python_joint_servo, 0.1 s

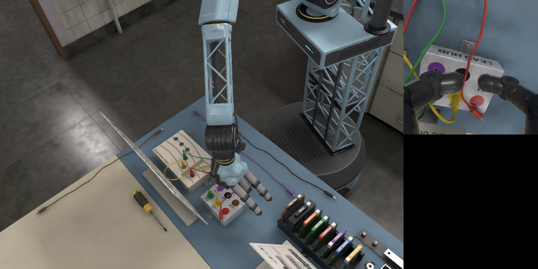R joints -16 58 32 90 144 -43 121, 635 466 72, -3 5 -100, -53 84 5, 17, tips 0 -21 158, 30 125 157, 0 19 160, -30 124 157. Torso joints 578. Base. Camera 816 1086 1157, -12 -63 -77, -93 34 -13
arm.servo_j([-0.286, 1.005, 0.566, 1.571, 2.505, -0.748, 2.117])
arm.gripper.move(0.017)
arm.move_thumb(0.000, -0.021, 0.158)
arm.move_index(0.030, 0.125, 0.157)
arm.move_middle(0.000, 0.019, 0.160)
arm.move_ring(-0.030, 0.124, 0.157)
torso.move(0.578)
base.move(0.000, 0.000, 0.000)

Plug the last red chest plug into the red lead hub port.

arm.servo_j([-0.300, 1.031, 0.545, 1.567, 2.493, -0.719, 2.149])
arm.move_thumb(0.000, -0.022, 0.159)
